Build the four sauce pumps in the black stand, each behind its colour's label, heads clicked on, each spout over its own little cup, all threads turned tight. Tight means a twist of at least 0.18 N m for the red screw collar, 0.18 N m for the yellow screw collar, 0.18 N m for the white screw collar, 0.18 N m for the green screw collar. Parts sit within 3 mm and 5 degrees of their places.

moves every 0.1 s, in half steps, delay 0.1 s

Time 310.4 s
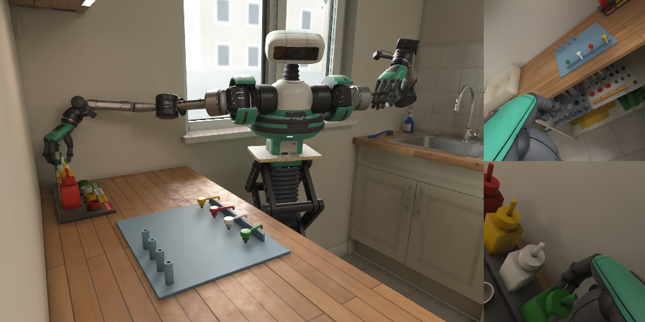C514 R330574540499600499450499413034t515521625i524570626m507570626r490540566l478539559e420530587 L619522537500600500575500566096t515512623i521394624m504394625r487393622l472396602e671517613

R500500500500518500500t501520495i499490498m499490497r500500498l500500498
R500500500500532500500t503532488i498484495m499484493r500500497l501500497
R499498502500554500500t505535486i498482494m499482492
R499498502500574500500t505535487i497481494m499481492r500500497l501501497
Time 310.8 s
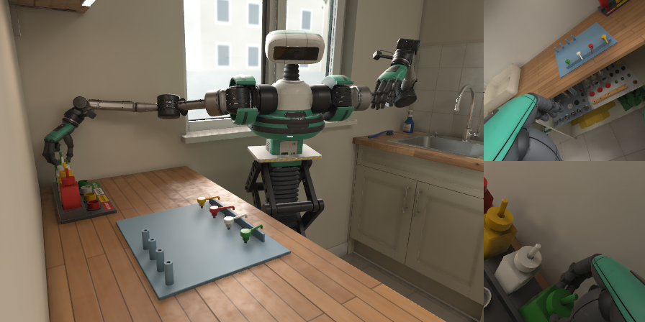C514 R330574540499600500439499421030t514524624i524569625m506569625r490540564l479539558e421530592 L619522536500600500575500566096t515512623i521394624m504394625r487393622l472396602e671517613

R501498498499578502500r500500497
R501498498497574500500l500500498
R501498498498572499500t505534487m500482493r500500497l500500498
R498498499498572499500t505533488i498483495m500483493l500500498
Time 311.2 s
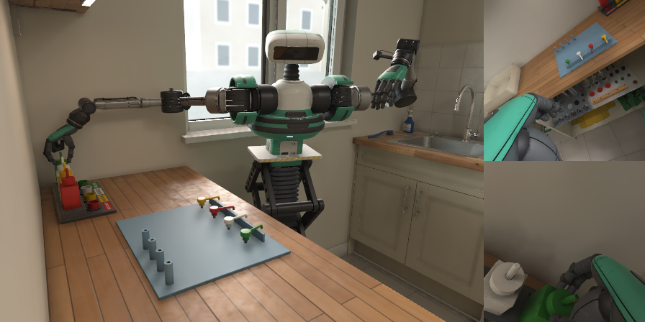C514 R330574540499600500407499464029t514524624i524568625m505568625r490540561l479540555e422525599 L619522537500600500575500566096t515512623i521394624m504394625r487393622l472396602e671517613

R498498499500570500500t506532488r500501497l500501498
R500498500500568500500t508530490i498485496m500483494l500501498
R502498501500548500500t511528491i497488496m500484494
R502498501500522500500t514525493i497489497m500486495r499501499l500501499
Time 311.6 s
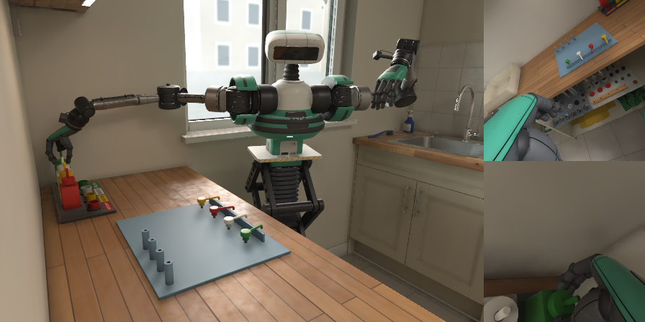C514 R330575540499600499401500514028t507525623i525566625m506570626r490541558l479541552e420520592 L619522536500600500575500566096t515512623i521394624m504394625r487393622l472396602e671517613

Rt516522494i497491497m499487495
Rt517521495r500501499
Rt514517496i498493498m498488496r500501499
Rt501507499i500497500m500495499
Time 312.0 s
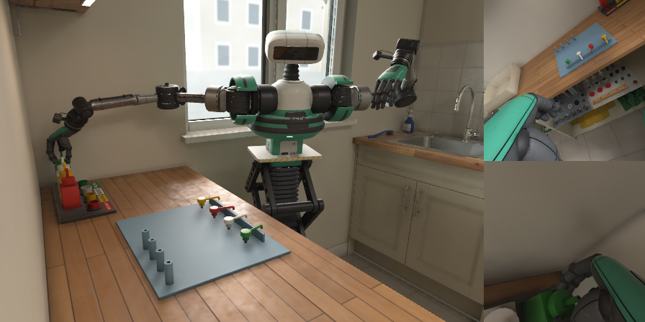C514 R330574540499600499403499523029t512524624i524566625m507570626r490542557l478541551e420520591 L619522537500600500575500566096t515512623i521394624m504394625r487393622l472396602e671517613

R500500503500500500500t493500499i501501500m501500500r500499500
R500500503500502500500t493499499i501501500m501501500
R500500500500504500500t495499499i500502500m500502500
Rt498498500i500503500m500502500
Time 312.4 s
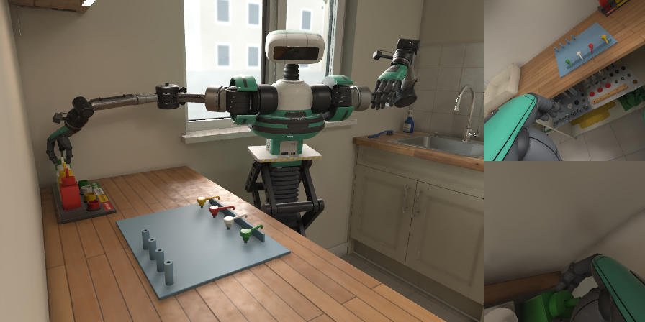C514 R330574540499600499403499523032t509522624i525567625m508572626r490541557l478542551e420520591 L619522536500600500575500566096t515512623i521394624m504394625r487393622l472396602e671517613

R500498500500498500500t500496500i500505500m500504500r500500501l500500501
R500486500t504494500i500507500m499506499r500500503
R500468500t506496500i499505500m499503499r500499503l501498505
R502450501t506499501m499500500r500499506l500499503
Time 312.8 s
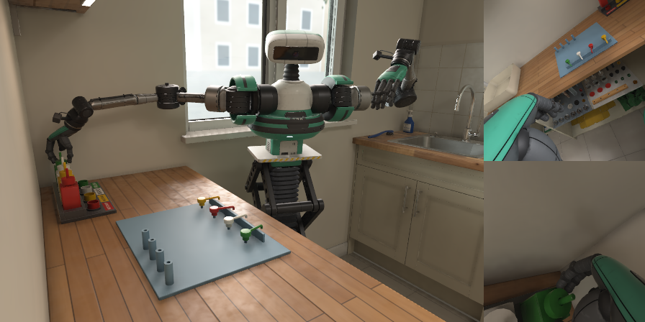C514 R330573540499600499403499523041t508518623i525572625m507576626r490541558l478542552e420519591 L619522536500600500575500566096t515512623i521394624m504394625r487393622l472396602e671517613

R502438501500502500500t504501501i499501500l501497504
R501456498r500500504l501498503
R500482497r500500502l501499503
Rr500500502
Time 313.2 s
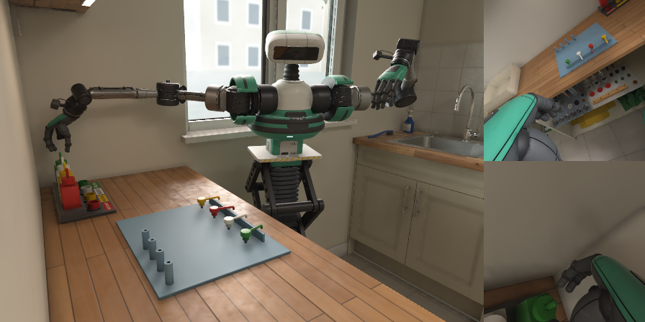C514 R330563540499600499403499524043t514517624i524575625m507576626r490540564l479538557e420517591 L619522537500600500575500566096t515512623i521394624m504394625r487393622l472396602e671517613

Rt501500500
R502500501l500500501
R516486492500498500500
R534468478500494500500
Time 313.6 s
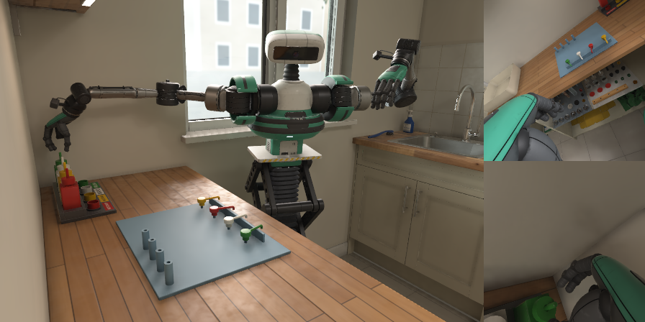C514 R330562540499600499403499524043t515518624i524575625m507576626r490540566l479539559e420517591 L619522537500600500575500566096t515512623i521394624m504394625r487393622l472396602e671517613

R559470459499486502500l500501501
R578484448500478503500
R587494442500472503500
R591502440499468504500
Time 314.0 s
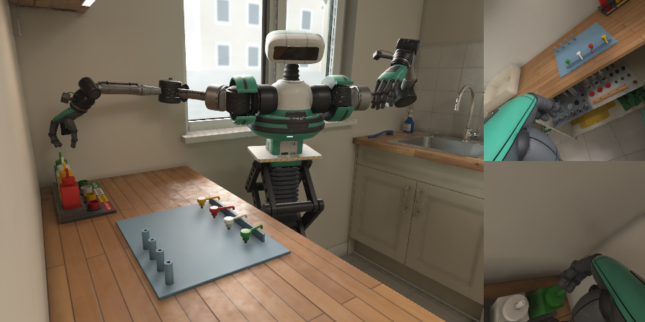C514 R342557532497600499401498514043t515518624i524575625m506576626r490540566l479539560e422515596 L619522537500600500575500566096t515512623i521394624m504394625r487393622l472396602e671517613

R592506441499466504500e509506529
R592510441500466503500e506508519
R590512442502466504500e503504510
R590514442502464504500
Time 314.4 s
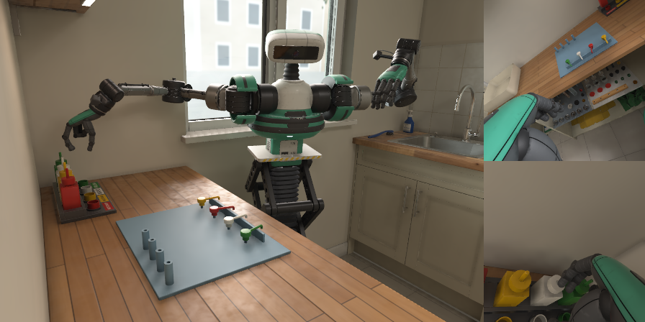C514 R361558520493600498401493490043t515518624i524575625m506576626r490540566l479539560e424515602 L619522537500600500575500566096t515512623i521394624m504394625r487393622l472396602e671517613

R590512444502462504500
R589514446502462504500
R588514448502464504500
R585514448504464505500
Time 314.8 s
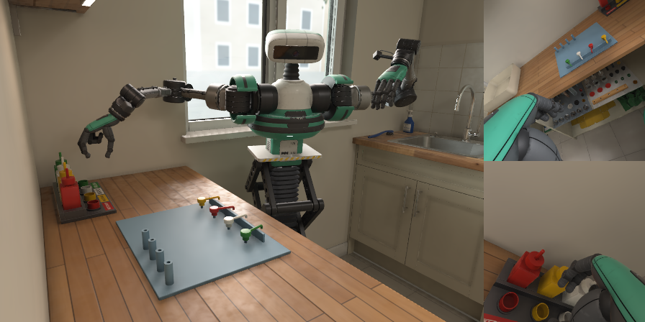C514 R381561508490599498408490463043t515518624i524575625m506576626r490540566l479539560e424515603 L619522536500600500575500566096t515512623i521394624m504394625r487393622l472396602e671517613

R584516450504464505500
R584516450504464505500e491508481
R585516451504464505500
R585516451504464505500
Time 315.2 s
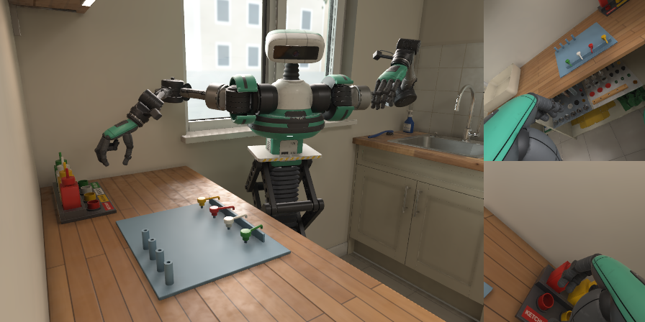C514 R399564497486599498421487440043t515518624i524575625m506576626r490540566l479539560e423515599 L619522537500600500575500566096t515512623i521394624m504394625r487393622l472396602e671517613

R584518453505464506500
R583518454505464506500
R585518455505466506500
R587520455506466505500
